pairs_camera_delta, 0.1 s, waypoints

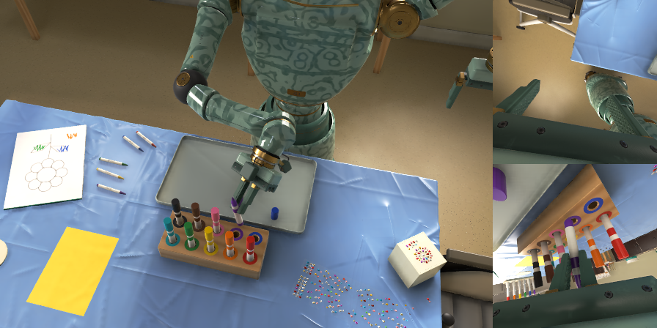R -19 103 1061, -46 87 17, 72 48 -50, 14. L 544 -136 1032, -1 60 80, -97 -19 13, 110. Base. Camera 1046, 1 -60 -80

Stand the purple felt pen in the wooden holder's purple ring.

R: position x=-1 y=+17 z=-10 rotation rx=+0.5 ry=-7.9 rz=+0.6 grip=-14 | L: position x=+1 y=+0 z=+0 rotation rx=-0.1 ry=+0.0 rz=+0.0 | base forward=+0 left=+0 turn_left=+0.0
